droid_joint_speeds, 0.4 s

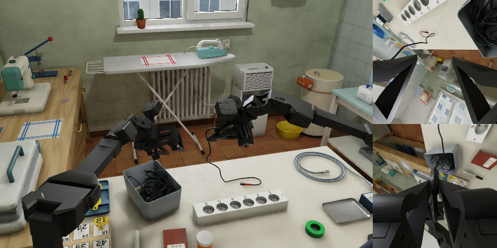R joints 57 20 55 -11 61 -35, 408 8 323, 51 49 -71, -84 9 -54, 13. L joints 30 10 83 35 54 -15, 466 122 255, 25 -68 -69, 60 67 -44, 57. Camera -299 346 789, 83 -28 -48, -32 -95 1

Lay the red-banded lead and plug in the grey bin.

[-0.10, -0.32, 0.04, 0.15, -0.64, -0.83, 0.95, 0.08, -0.20, 0.76, 1.82, -0.64, -2.84, 0.04]
